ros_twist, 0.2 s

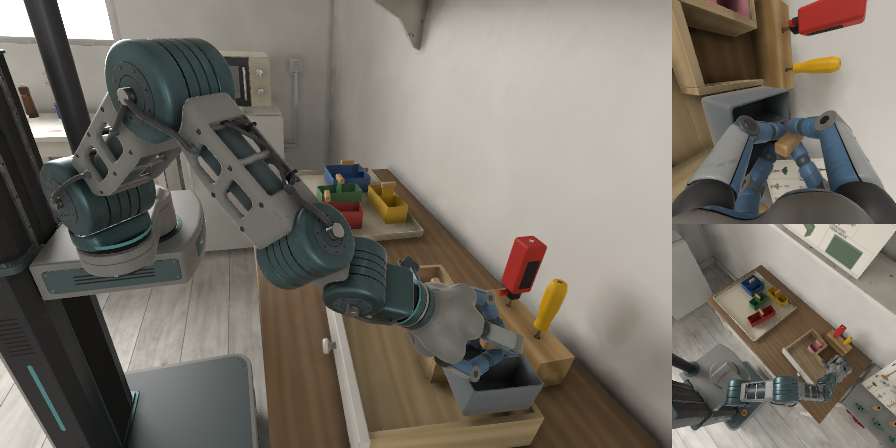R 601 -447 163, 83 -6 -55, 30 -79 53, 11, tips 0 -10 155, 19 0 156, 0 20 156, -11 0 156. Base. Camera 266 -742 562, 25 84 -49, 97 -26 5

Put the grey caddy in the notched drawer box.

twist: {linear: {x: 0.004, y: 0.001, z: -0.021}, angular: {x: 0.00, y: 0.00, z: 0.00}}
gripper: {position: 0.000}
thumb: {thumb_x: 0.000, thumb_y: 0.000, thumb_z: 0.000}
index: {index_x: 0.000, index_y: 0.000, index_z: 0.000}
middle: {middle_x: 0.000, middle_y: 0.000, middle_z: 0.000}
ring: {ring_x: 0.000, ring_y: 0.000, ring_z: 0.005}
cmd_vel: {linear: {x: 0.000, y: 0.000}, angular: {z: 0.00}}
